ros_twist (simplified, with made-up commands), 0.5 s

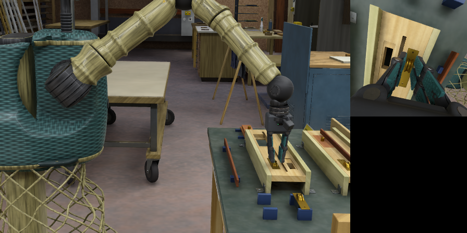R 771 -390 105, 1 0 -100, -99 14 -1, 20. Base. Camera 228 -1883 619, 12 96 -24, 99 -12 2

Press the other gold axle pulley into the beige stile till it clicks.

twist: {linear: {x: 0.008, y: -0.192, z: 0.025}, angular: {x: 0.00, y: 0.00, z: 0.00}}
gripper: {position: 0.036}
cmd_vel: {linear: {x: 0.000, y: 0.000}, angular: {z: 0.000}}
